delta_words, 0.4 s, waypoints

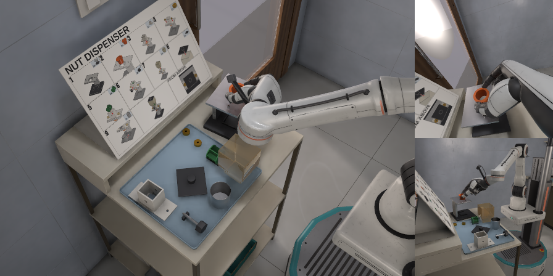R 93 971 885, -46 66 59, 79 0 62, 29, tips 21 32 176, 22 101 178, 9 64 89, -14 61 79, -31 59 72. Camera 1138, 0 81 59, 100 0 0

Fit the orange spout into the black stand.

R down 11 tipaway 0 close 15t502513498i501489498m500500500r500500500l501500501
